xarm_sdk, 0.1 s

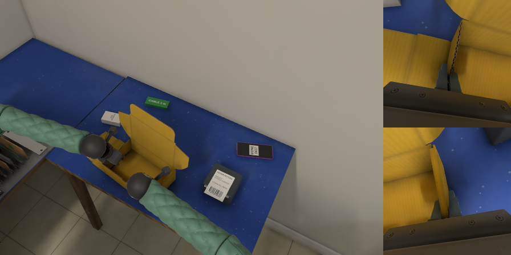R 699 -72 23, 50 -2 -86, -5 -100 -1, 9. L 716 162 18, 48 -2 -88, -5 -100 0, 2. Base. Camera 247 -460 1154, 53 33 -78, 57 -82 5
right.set_servo_cartesian([698.5, -72.0, 22.9, -179.7, -30.3, -3.0])
right.set_gripper_position(70)
left.set_servo_cartesian([716.5, 162.4, 18.3, -180.0, -28.9, -2.6])
left.set_gripper_position(18)
base.move(0.0, 0.0, 0.0)

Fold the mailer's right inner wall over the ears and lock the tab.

right.set_servo_cartesian([700.7, -75.0, 2.8, -179.9, -32.0, -3.5])
right.set_gripper_position(46)
left.set_servo_cartesian([716.5, 162.3, 17.6, -180.0, -28.9, -2.6])
left.set_gripper_position(188)
